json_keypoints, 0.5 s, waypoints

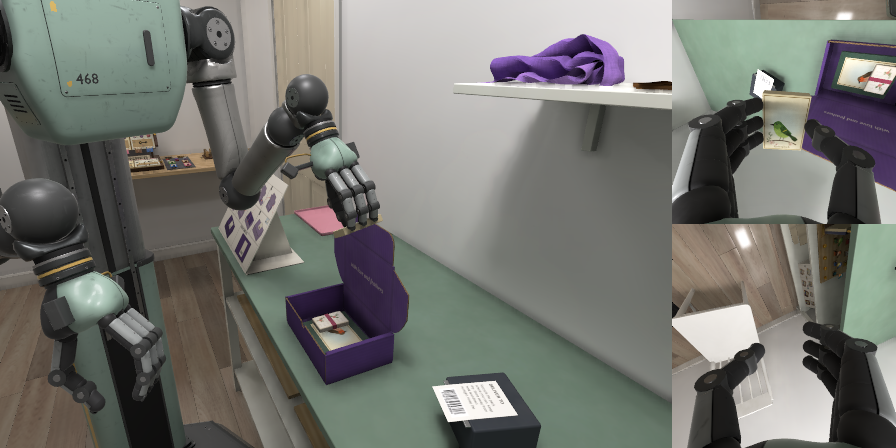R 439 -234 223, 42 0 -91, 63 71 30, 44, tips 0 -32 145, 23 30 147, 0 30 147, -23 30 147. L 513 175 336, 48 -7 -88, -76 46 -45, 48, tips 0 34 145, 23 -32 147, 0 -32 146, -23 -31 146. Base. Camera 888 -401 591, -54 76 -36, 81 58 -1
{"right": {"points": [388.0, -233.9, 332.0, 418.6, -256.6, 213.7, 459.4, -210.8, 232.9], "thumb": [0.0, -32.0, 144.9], "index": [23.0, 30.0, 146.8], "middle": [0.0, 30.1, 146.6], "ring": [-23.0, 29.6, 146.7]}, "left": {"points": [456.1, 183.1, 441.5, 487.7, 190.9, 321.2, 539.2, 159.6, 351.7], "thumb": [0.0, 33.6, 144.9], "index": [23.0, -31.7, 146.6], "middle": [0.0, -31.7, 146.3], "ring": [-23.0, -31.4, 146.4]}, "base": [0.0, 0.0, 0.000]}

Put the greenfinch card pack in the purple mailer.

{"right": {"points": [388.0, -234.3, 331.9, 418.6, -256.8, 213.7, 459.2, -211.2, 232.8], "thumb": [0.0, -32.4, 144.8], "index": [23.0, 29.5, 146.8], "middle": [0.0, 30.3, 146.8], "ring": [-23.0, 29.7, 146.6]}, "left": {"points": [449.9, 200.4, 284.3, 446.5, 211.3, 162.0, 492.0, 185.9, 169.8], "thumb": [0.0, 24.7, 143.1], "index": [23.0, -26.9, 145.8], "middle": [0.0, -27.0, 145.6], "ring": [-23.0, -25.8, 145.6]}, "base": [-0.1, 0.0, 0.000]}
